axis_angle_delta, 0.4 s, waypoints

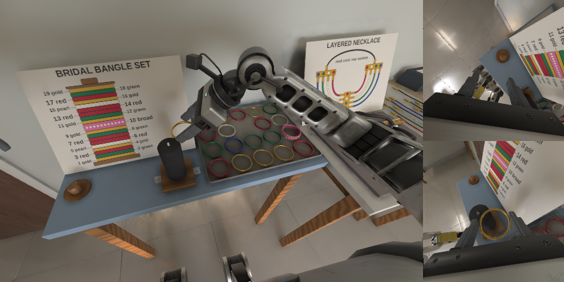R 420 -6 175, 16 69 -71, 97 -23 0, 67. L 357 352 229, 0 0 -100, 70 -71 0, 60. Base. Head -11 48. Camera 117 -15 452, 65 -13 -75, -20 -98 0

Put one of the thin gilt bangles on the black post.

right position: -2.7 4.8 0.2; rotation: 0.31 -0.06 0.95 1.6; gripper: 6.2
left position: 0.0 0.2 -0.2; rotation: 1.00 -0.02 -0.03 0.2
base: 0.0 0.0 0.0
